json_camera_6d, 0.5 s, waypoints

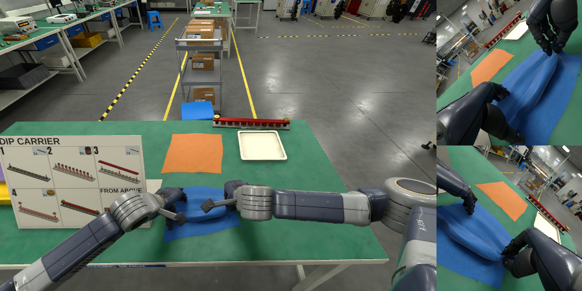R 40 197 623, -4 74 68, -17 -67 72, 0, tips 15 38 123, 23 50 125, 4 53 124, -13 47 122, -27 49 109. L -138 224 636, 4 73 68, -28 66 -70, 87, tips 15 3 125, 21 -99 125, 4 -99 125, -13 -99 122, -28 -99 105. Base. Head 0 43. Camera 613, 0 -73 -68
{"right": {"position": [0.040, 0.197, 0.623], "rotation": [-0.985, 0.087, -0.148, -0.167, -0.672, 0.722], "gripper": 0.000, "thumb": [0.015, 0.038, 0.123], "index": [0.023, 0.050, 0.125], "middle": [0.004, 0.053, 0.124], "ring": [-0.013, 0.047, 0.122], "little": [-0.027, 0.049, 0.109]}, "left": {"position": [-0.138, 0.224, 0.636], "rotation": [0.958, 0.164, -0.233, -0.282, 0.660, -0.697], "gripper": 0.087, "thumb": [0.015, 0.003, 0.125], "index": [0.021, -0.099, 0.125], "middle": [0.004, -0.099, 0.125], "ring": [-0.013, -0.099, 0.122], "little": [-0.028, -0.099, 0.105]}, "base": [0.000, 0.000, 0.000], "head": [0.000, 0.749]}

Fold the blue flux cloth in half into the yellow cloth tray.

{"right": {"position": [0.040, 0.197, 0.623], "rotation": [-0.984, 0.093, -0.154, -0.176, -0.671, 0.720], "gripper": 0.000, "thumb": [0.017, 0.051, 0.118], "index": [0.020, 0.038, 0.120], "middle": [0.004, 0.054, 0.123], "ring": [-0.013, 0.047, 0.122], "little": [-0.027, 0.049, 0.109]}, "left": {"position": [-0.138, 0.216, 0.631], "rotation": [0.959, 0.163, -0.232, -0.281, 0.659, -0.697], "gripper": 0.078, "thumb": [0.015, -0.001, 0.125], "index": [0.021, -0.095, 0.126], "middle": [0.004, -0.096, 0.125], "ring": [-0.013, -0.093, 0.122], "little": [-0.028, -0.095, 0.107]}, "base": [0.000, 0.000, 0.000], "head": [0.002, 0.750]}
